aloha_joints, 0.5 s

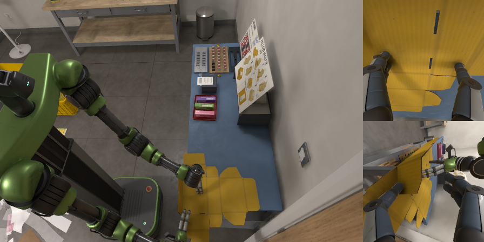R joints 21 8 84 -151 97 83, 522 -196 878, 18 92 -35, 7 34 94, 82, tips 0 -51 146, 12 49 147, -12 49 147. L joints -28 27 60 -38 -100 -62, 591 30 817, 13 -1 -99, 0 100 -1, 126, tips 0 75 145, 12 -75 147, -12 -75 146. Torso joints 667. Base. Camera 620 -424 2155, -10 54 -83, 100 4 -9
[-0.492, 0.479, 1.044, -0.662, -1.746, -1.078, 1.00, 0.000, 0.075, 0.145, 0.012, -0.075, 0.147, -0.012, -0.075, 0.146, 0.366, 0.147, 1.470, -2.628, 1.702, 1.444, 0.65, 0.000, -0.051, 0.146, 0.012, 0.049, 0.147, -0.012, 0.049, 0.147, 0.667, 0.000, 0.000, 0.000]

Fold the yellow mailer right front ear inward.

[-0.502, 0.483, 1.007, -0.685, -1.738, -1.065, 0.93, 0.000, 0.071, 0.147, 0.012, -0.054, 0.152, -0.012, -0.074, 0.147, 0.216, 0.217, 1.398, -2.626, 1.712, 1.412, 0.66, 0.000, -0.050, 0.146, 0.012, 0.049, 0.147, -0.012, 0.049, 0.147, 0.667, 0.000, 0.000, 0.000]
